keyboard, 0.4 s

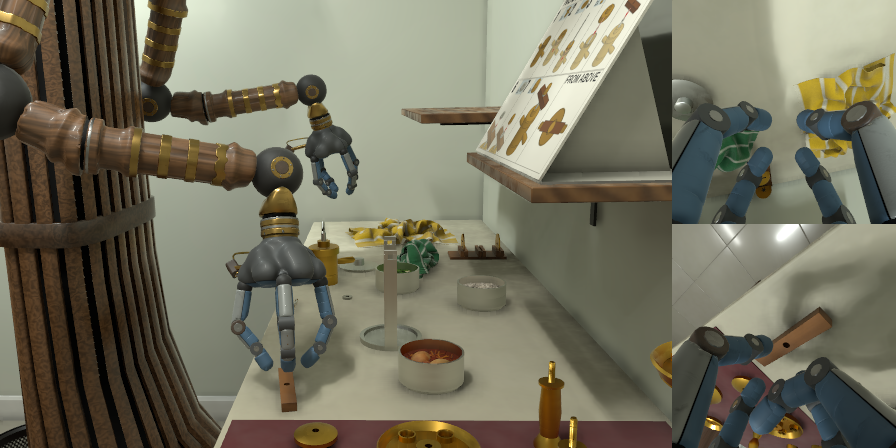R -83 375 879, 4 94 -33, 99 0 12, 40, tips 0 -30 179, -25 0 126, 0 30 179, -45 0 179. L 10 241 1735, 26 95 16, -62 4 78, 44, tips 0 32 179, 32 0 179, 0 -31 179, -32 0 179. Camera 1209, 0 19 98, 100 2 0

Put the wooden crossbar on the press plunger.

R> f5 s7
